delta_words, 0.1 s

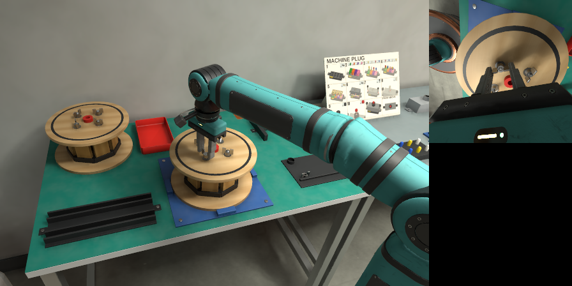R 0 559 707, 0 100 0, -71 0 71, 35. Camera 728, 3 60 80, 100 -5 0

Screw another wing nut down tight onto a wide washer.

R right 0 tipaway 0 open 10
